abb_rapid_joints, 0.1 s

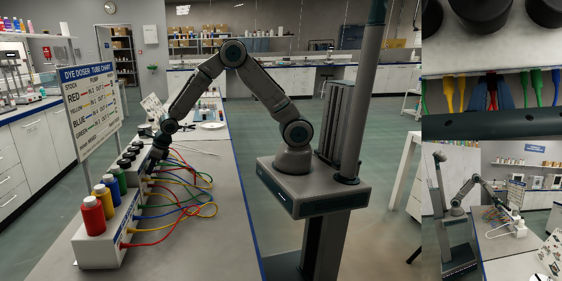R joints 19 35 8 106 -20 14 17, 639 -130 123, 42 -10 -90, -21 -98 1, 13. Torso joints 554. Base. Camera 582 834 599, -20 -91 -35, -97 22 -3
MoveAbsJ [18.8,35.5,8.1,106.2,-19.8,13.6,17.2], vmax, fine, tool0;
g_MoveTo 13.5;
Set_torso [553.9];
Set_base [0.0,0.0,0.0];

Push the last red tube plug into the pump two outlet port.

MoveAbsJ [18.1,35.1,7.1,107.2,-20.0,11.4,17.8], vmax, fine, tool0;
g_MoveTo 0.1;
Set_base [0.1,0.0,0.0];
